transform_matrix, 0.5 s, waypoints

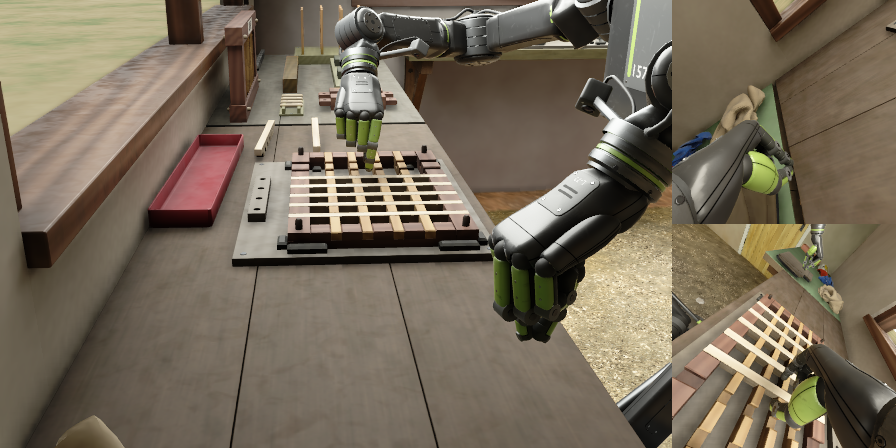R 422 -272 52, 2 2 -100, 19 98 2, 19, tips 15 23 124, 15 71 125, 7 44 72, -10 40 62, -22 39 56. L 444 357 85, -1 -1 -100, -100 -1 1, 0, tips 14 -39 123, 19 -49 125, 6 -44 68, -10 -41 60, -21 -40 55. Base. Camera 706 835 378, -19 -91 -36, -98 20 -1
right matrix: -0.981 0.192 0.022 0.422 0.192 0.981 0.019 -0.272 -0.018 0.022 -1.000 0.052; gripper: 0.019; thumb: 0.015 0.023 0.124; index: 0.015 0.071 0.125; middle: 0.007 0.044 0.072; ring: -0.010 0.040 0.062; little: -0.022 0.039 0.056
left matrix: 0.006 -1.000 -0.012 0.444 -1.000 -0.006 -0.009 0.357 0.009 0.012 -1.000 0.085; gripper: 0.000; thumb: 0.014 -0.039 0.123; index: 0.019 -0.049 0.125; middle: 0.006 -0.044 0.068; ring: -0.010 -0.041 0.060; little: -0.021 -0.040 0.055
base: 0.000 0.000 0.000

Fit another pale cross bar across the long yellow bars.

right matrix: -0.861 0.507 0.025 0.425 0.508 0.861 0.009 -0.355 -0.017 0.021 -1.000 0.078; thumb: 0.016 0.024 0.124; index: 0.015 0.070 0.125; middle: 0.007 0.044 0.073; ring: -0.010 0.040 0.066; little: -0.021 0.039 0.059
left matrix: 0.006 -1.000 -0.012 0.443 -1.000 -0.006 -0.010 0.356 0.010 0.012 -1.000 0.085; thumb: 0.015 -0.041 0.122; index: 0.019 -0.051 0.125
